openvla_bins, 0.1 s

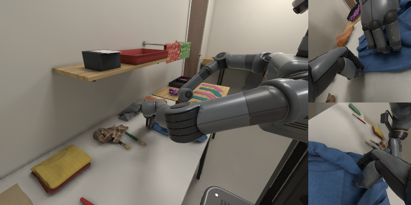R 121 154 870, -2 90 44, -81 24 -54, 48, tips 17 14 124, 26 78 125, 6 78 125, -15 79 121. L -17 152 877, -9 88 47, -14 46 -88, 0, tips 15 -39 124, 24 -51 125, 6 -50 126, -13 -47 121. Base. Camera 1317, 2 -90 -43

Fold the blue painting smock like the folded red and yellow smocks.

128 128 128 128 128 128 104 128 129 128 127 126 128 128 127 128 128 127 128 128 128 128 128 128 128 0 128 128 128 128 128 128 128 128 128 128 128 128 128 128 128
